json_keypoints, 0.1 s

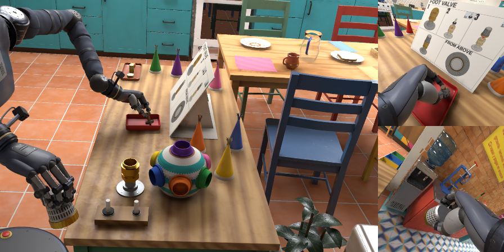R 462 -429 1074, 34 -18 -92, 91 -19 37, 41, tips 16 20 124, 21 76 126, 5 76 125, -12 71 122, -28 73 110. L 513 365 858, 64 -32 -70, -45 -89 0, 1, tips 15 -35 124, 16 -59 126, 7 -45 63, -10 -43 56, -22 -42 51. Base. Camera 742 -1024 1615, -3 87 -50, 99 8 7
{"right": {"points": [420.8, -406.8, 1184.2, 434.1, -422.9, 1062.2, 489.6, -434.5, 1085.1], "thumb": [15.6, 19.8, 124.4], "index": [21.4, 76.3, 125.5], "middle": [4.6, 75.7, 124.9], "ring": [-12.4, 70.6, 121.9], "little": [-27.7, 72.9, 109.6]}, "left": {"points": [435.6, 403.3, 941.3, 507.7, 355.1, 857.7, 517.3, 374.3, 857.6], "thumb": [15.5, -35.2, 124.2], "index": [15.7, -58.7, 125.6], "middle": [6.5, -44.8, 62.6], "ring": [-10.5, -43.2, 55.7], "little": [-22.1, -41.7, 51.0]}, "base": [0.0, 0.0, 0.000]}

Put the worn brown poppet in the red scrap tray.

{"right": {"points": [420.9, -406.8, 1184.5, 440.9, -424.3, 1065.2, 483.1, -433.1, 1082.6], "thumb": [18.4, 48.9, 116.3], "index": [20.5, 57.5, 121.5], "middle": [4.4, 66.5, 122.3], "little": [-27.7, 72.7, 109.6]}, "left": {"points": [435.9, 403.3, 940.9, 507.3, 353.8, 857.3, 518.2, 375.6, 857.2], "thumb": [15.5, -32.7, 124.2], "index": [15.7, -61.2, 125.5], "middle": [6.5, -44.8, 62.5], "ring": [-10.7, -43.6, 55.5], "little": [-21.7, -41.7, 51.0]}, "base": [0.2, 0.0, 0.000]}
